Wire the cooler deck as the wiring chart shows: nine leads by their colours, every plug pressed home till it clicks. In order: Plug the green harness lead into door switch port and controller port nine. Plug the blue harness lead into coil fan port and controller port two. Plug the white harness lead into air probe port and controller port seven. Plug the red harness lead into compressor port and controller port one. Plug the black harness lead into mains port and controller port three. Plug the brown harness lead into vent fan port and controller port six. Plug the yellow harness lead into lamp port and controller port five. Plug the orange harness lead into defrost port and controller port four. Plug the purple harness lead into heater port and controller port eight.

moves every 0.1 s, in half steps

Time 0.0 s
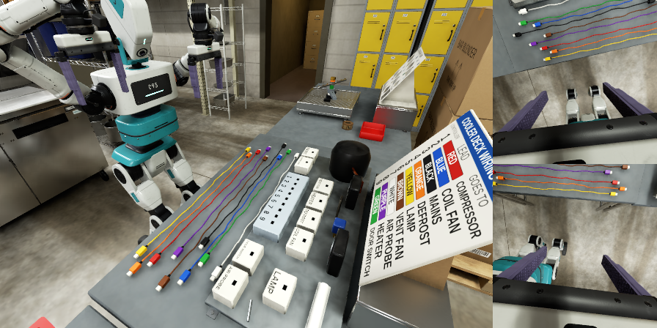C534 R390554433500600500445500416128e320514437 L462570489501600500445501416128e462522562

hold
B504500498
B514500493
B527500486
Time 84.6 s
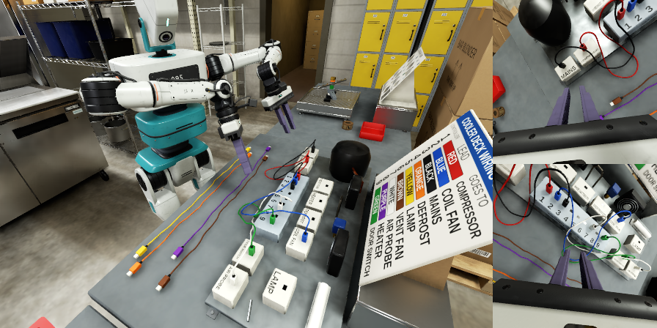C534 R497612408528592472499471404023e416540387 L545613485539592492419530449023e533544564

R436508446491478531500 L453500496530522511500
R438510445491478531500e474490489 L454504494531522509500e514466426
R439510444491478531500e476490490 L453508491531522509500
R438510441491478531500e478492491 L454508489531520509500
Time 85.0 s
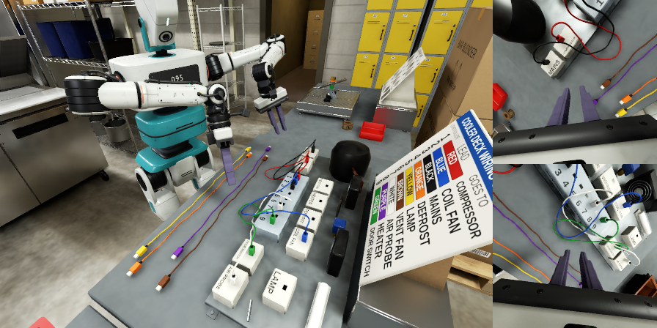C534 R484614396511594468523467409023e409538384 L535613483532594508410533471023e536537549

R440512442491478531500 L454510489531520509500
R443514441491478531500 L455514488528522510500
R445516442491478529500 L455518488528522510500
R445518440491478529500 L457520487530522511500
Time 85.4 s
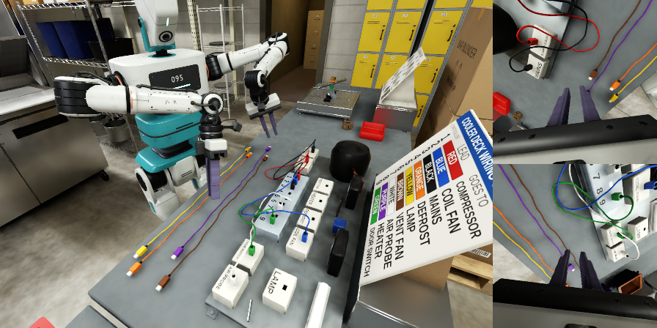C534 R471617383496593463545469417023e405538382 L525616481528593524405531493023e536535531

R446520438491478531500 L461522484530522511500
R451524438491478531500e496502498 L465526480529522509500
R454526438491478531500 L470532480529522509500
R457528435490478528500 L477536479529522509500
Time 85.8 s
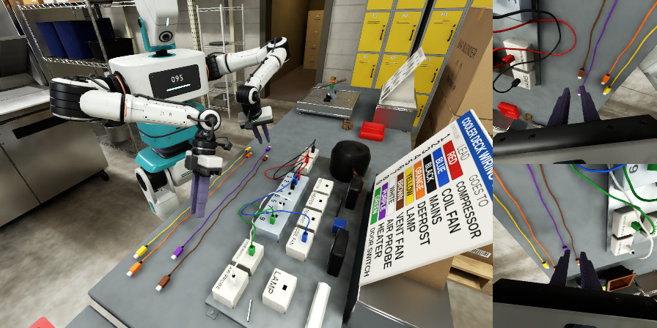C534 R460622369482588455565477428023e403539381 L517622477528587541404523516023e533538511

R460532434491478529500 L482538477528522510500
R463534433491478531500 L486540479530522511500
R465536437489478530500 L490544484528522510500
R466538440490478528500 L497542496528520508500e473536448
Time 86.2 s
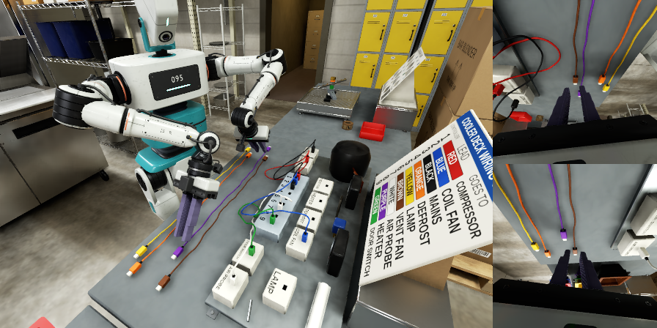C534 R452629357472580447579487439023e404544380 L514629473529579554406511533023e527547495

R470538444492478525500 L503536508526520507500
R479530462494484520500e505530498 L504524509517514507500
R489520478496492512500e499524497 L505514507509508505500
R494508490497496505500e501516498
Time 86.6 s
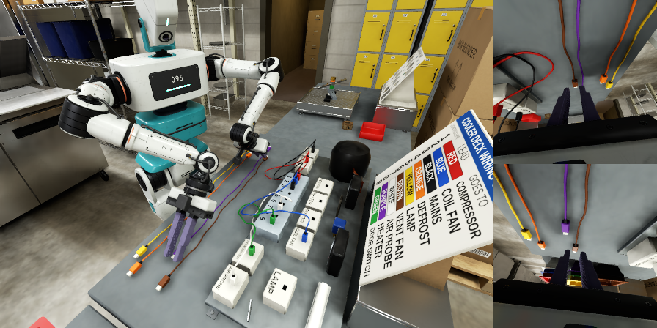C534 R446636346466571439587500451023e405550380 L515636474532571563411500545023e524552490

hold
R500500500 L500500500
hold
R500500500 L502500501
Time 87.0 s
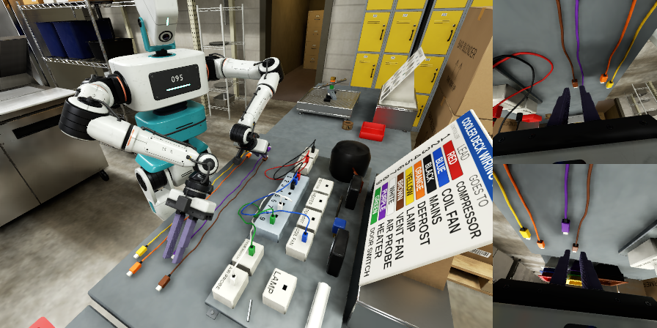C534 R446637346466571438588500452023e405550380 L515637474532571563411500546023e524552490

R497502494 L503502506
R492506485 L507506517
R484516469 L515516532
R481526459e474530489 L519526541
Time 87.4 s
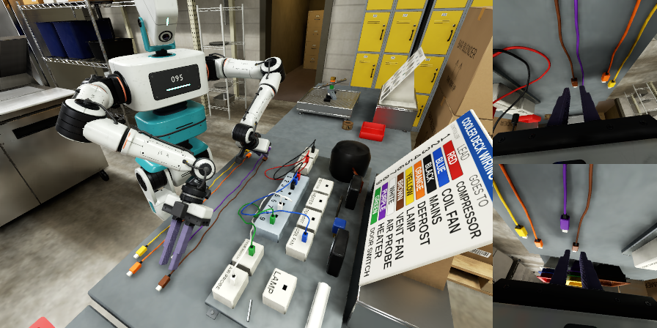C534 R444638342466571438588500452023e403551379 L516638478532571563411500546023e526552493

R482534466 L515534532
R490536481 L509536518
R497528492 L503530508
R500518500 L501518503
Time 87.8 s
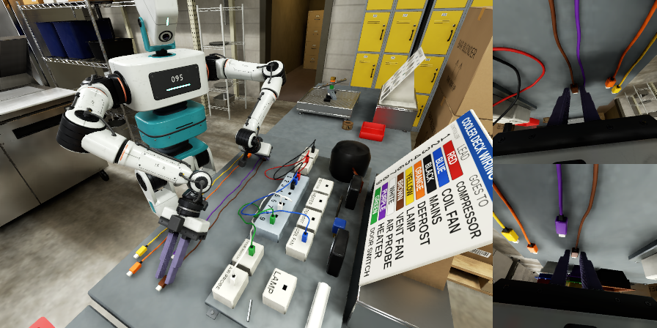C534 R442646337466571438588500452023e401557378 L519646483532571563411500546023e528556495

R500508500 L500508500
hold
hold
R500500500500500500477 L501502498500500500477
hold
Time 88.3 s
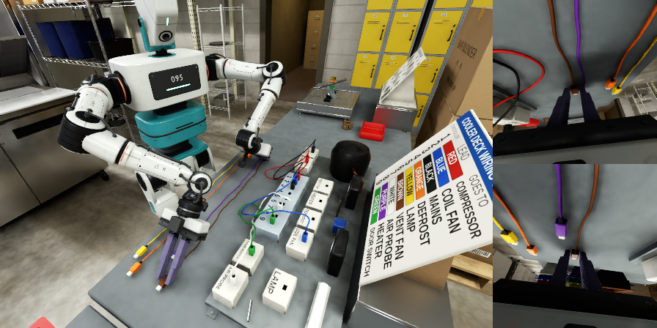C534 R442646337466571438588500452023e401558378 L519646483532570563411499546023e528557495

hold
hold
hold
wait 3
R502494501501502498500 L501498498496498498500
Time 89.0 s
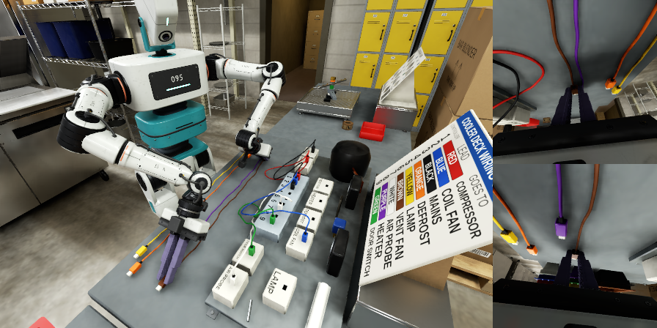C534 R442646337466571438588500452015e401558378 L519646483532570564411499546015e528557495

R503486504503504495500 L499490497493496496500
R504464509505510487500 L497468492485490494500
R509444514507516479500 L495448488479484493500e516452533
R518432523508520472500 L498438483474480493500e515442537
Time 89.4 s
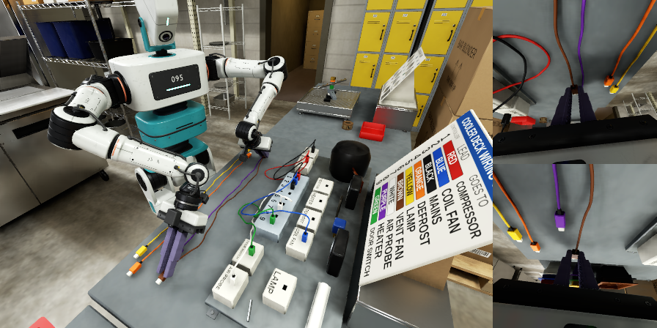C534 R443639339469576443584493446015e397553377 L518640482530576558408507539015e530551499

R526434532509522471500 L500436478472478492500
R536440539509524471500 L504436471471476491500
R543448543509524471500 L510440464472476490500
R548454547509522471500e501478503 L515444458472478490500
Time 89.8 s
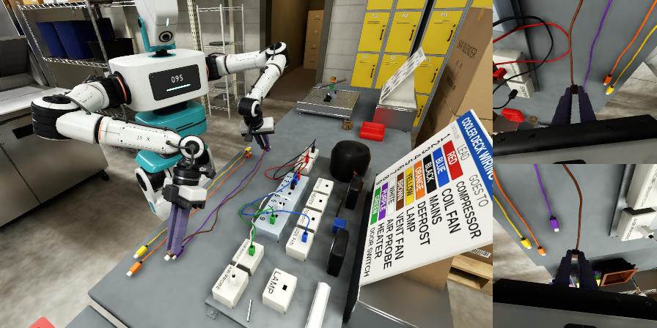C534 R450626347479585452570479432015e393548376 L519626475527585545404520520015e532540508

R551458549510522472500e503480504 L517448455471478491500
R553462550511522470500e505486503 L520452452469478491500
R555464551509522469500e505488503 L521454450470478489500
R555468551509522471500 L523460447470478489500
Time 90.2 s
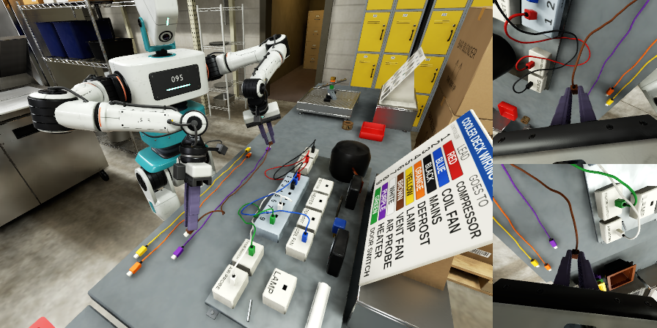C534 R462617358492592461551470419015e394544377 L523615465527592529404529498015e532534513

R554470553509522471500 L525464443469478491500
R556472552509522469500 L526472441471478491500
R557474555509522469500 L525476439471478491500
R557478555509522471500 L527486435470480489500
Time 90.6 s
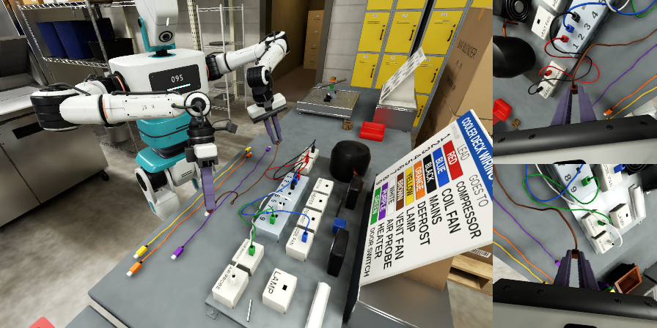C534 R474611369507594467529467410015e396543377 L528608452530595513409532475015e532532514

R558480553509522471500e515496506 L530492434470480489500e497496494
R560484554509522469500e515496506 L532498438469478491500e498498495
R560486554509522469500 L539498442469478491500e501504498
R561492556509522469500 L546502447469478491500e503510499
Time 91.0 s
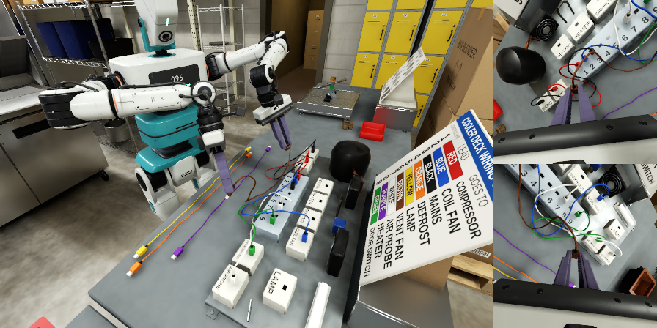C534 R487607381523593471506469405015e400543379 L536607439536593497417530453015e532532512

R562496555509522469500 L551504450469478491500e505514503
R563498553509522469500 L555502454468478488500e506514505
R565498552509520469500 L558502458468478488500e506514505
R567500548509520469500 L561504462469478491500e506516505
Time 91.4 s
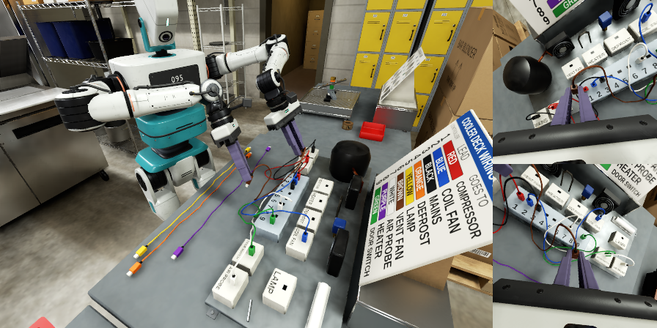C534 R501606393539588472484476404015e406546381 L547608428545588482429523434015e533535513

R570500539509522469500 L561506464469480491500e507520504
R574502523509522469500 L562512467470480489500e507522504
R573506507507522470500 L560518468470478489500
R561522491507522470500 L551530470471478491500
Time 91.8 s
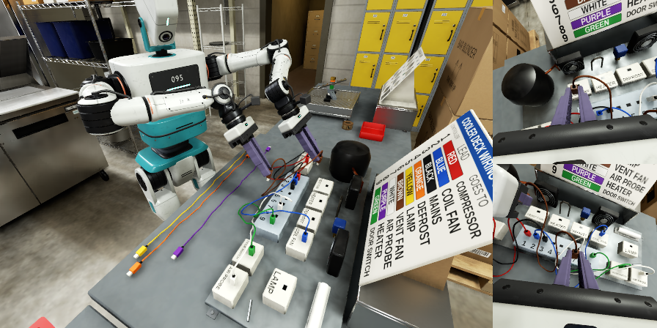C534 R516607398552579469463488408015e414550384 L561610421555579472442511419015e534540513

R545540483509520471500 L544542476473482491500
R525562486508516477500 L531554484481488493500
R509572491503510486500 L517558489488492496500
R502566496499504493500e497538501 L510548494e499524488
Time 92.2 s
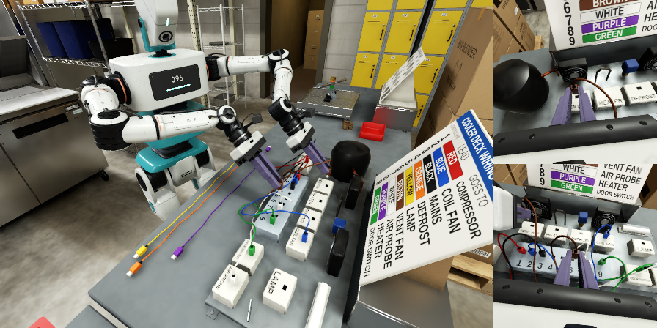C534 R523619396561572466452500413015e415562385 L568621417561572467451501413015e534549510

R498552499e499522502 L504534500498500499500
R497528501e499516502 L500516500
Re500504500
R498500499
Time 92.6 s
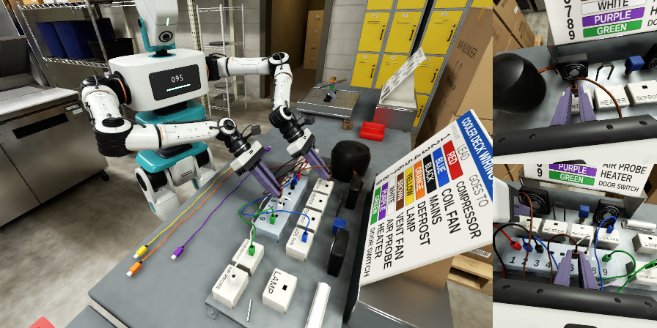C534 R523626396562571465451500413015e415565385 L569626417561571466451500413015e534551509

R500502500
hold
hold
hold
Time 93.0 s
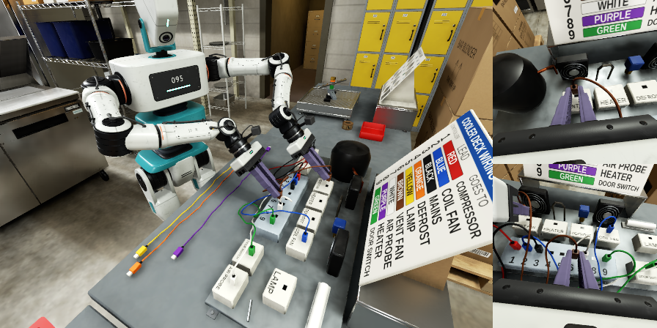C534 R523626396562571465451500413015e415565385 L568626417561571466451500413015e534551510

hold
hold
hold
R503502499 L500506500
R505506498 L498512499
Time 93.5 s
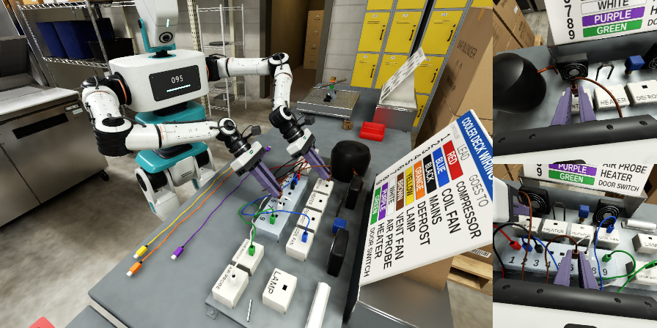C534 R523626396562571465451500413015e416565385 L568626417561571466451500413015e534551509

R511510497 L498518499
R513512496 L498520499
R513510498 L500522500
R508508497 L500522500
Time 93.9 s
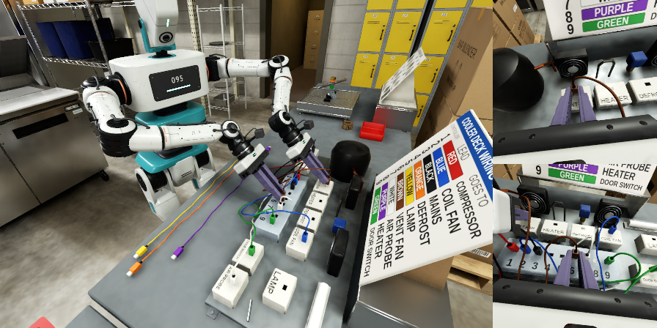C534 R526628395562571465451500413015e417567387 L568630416561571466451500413015e534553509

R503510499 L499526502
R503518499 L499530502e497506492
R503522499 L501530503503500504500e498506495
R503526499 L502530501
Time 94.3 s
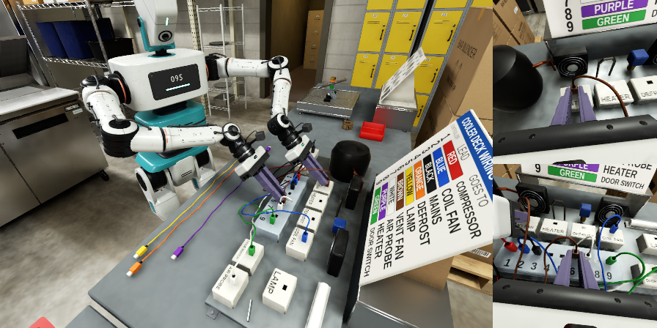C534 R526630395562571465451500413015e418568387 L568632416562570465451500413015e534554508

R500528500 L501524503
R500530500
R500532500
hold
